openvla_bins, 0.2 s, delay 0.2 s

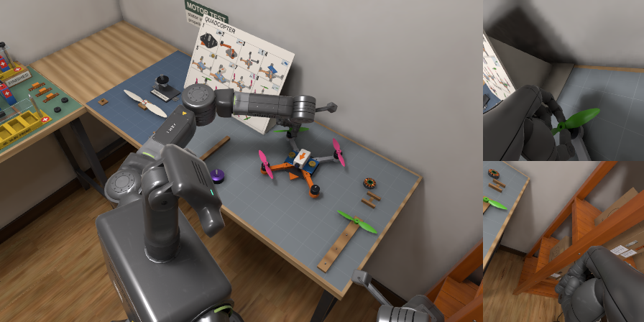R 324 332 727, 0 65 76, 85 -40 34, 0, tips 21 44 80, 18 48 125, 6 43 74, -10 40 66, -22 39 60. L 172 -103 1263, 0 65 76, 21 74 -64, 4, tips 17 -33 107, 19 -58 108, 6 -45 62, -10 -43 56, -22 -42 51. Base. Camera 935, 0 -65 -76

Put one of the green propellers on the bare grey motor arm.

128 128 128 128 128 128 0 128 128 128 128 128 128 128 128 128 128 128 128 128 128 128 128 128 128 128 128 128 0 128 128 128 128 128 128 128 128 128 128 128 128 128 128 128 128 128 128
